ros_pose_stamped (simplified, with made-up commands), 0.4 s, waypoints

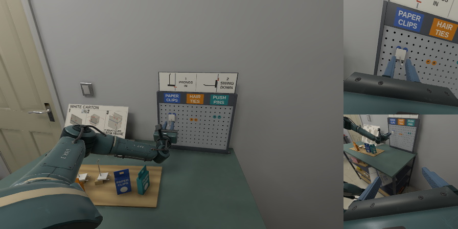R 388 -293 250, 44 85 -28, 89 -38 26, 110. L 622 504 212, 85 49 21, 50 -87 0, 26. Base. Head 39 21. Camera 102 59 529, 72 59 -36, 64 -77 0
right_pose: {position: {x: 0.3884, y: -0.2926, z: 0.2500}, orientation: {x: -0.621, y: -0.506, z: -0.550, w: 0.237}}
right_gripper: {position: 0.1100}
left_pose: {position: {x: 0.6219, y: 0.5042, z: 0.2120}, orientation: {x: -0.605, y: -0.163, z: -0.752, w: 0.202}}
left_gripper: {position: 0.0263}
base: {forward: 0.0000, left: 0.0000, turn_left: 0.000}
head: {pan: 0.688, tilt: 0.364}

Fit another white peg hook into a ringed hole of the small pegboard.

right_pose: {position: {x: 0.3880, y: -0.2927, z: 0.2502}, orientation: {x: -0.621, y: -0.506, z: -0.550, w: 0.236}}
left_pose: {position: {x: 0.5851, y: 0.4830, z: 0.2265}, orientation: {x: -0.677, y: -0.182, z: -0.689, w: 0.185}}
base: {forward: -0.0002, left: 0.0001, turn_left: 0.000}
